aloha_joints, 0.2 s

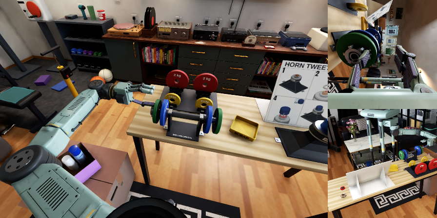R joints -51 82 90 80 8 90 0, 689 -106 975, -50 -87 0, 1 -1 100, 66. Torso joints 617. Base. Camera 234 -24 1351, 69 -21 -70, -30 -96 0
[-0.882, 1.433, 1.562, 1.393, 0.140, 1.578, 0.001, 0.55, 0.617, 0.000, 0.000, 0.000]

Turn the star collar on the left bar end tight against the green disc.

[-0.964, 1.426, 1.592, 1.491, 0.141, 1.562, 0.013, 0.55, 0.617, 0.000, 0.000, 0.000]
